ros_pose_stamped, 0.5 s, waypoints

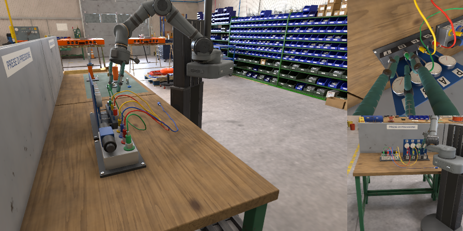R -174 -549 157, 13 -38 -92, 99 -3 16, 36. Base. Camera 718 -1232 432, -57 74 -36, 80 61 -1
pose: {position: {x: -0.1737, y: -0.5489, z: 0.1569}, orientation: {x: 0.714, y: 0.670, z: -0.083, w: 0.188}}
gripper: {position: 0.0357}
base: {forward: 0.0000, left: 0.0000, turn_left: 0.000}

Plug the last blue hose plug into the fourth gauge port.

pose: {position: {x: -0.1279, y: -0.4369, z: 0.1553}, orientation: {x: 0.652, y: 0.752, z: -0.043, w: -0.089}}
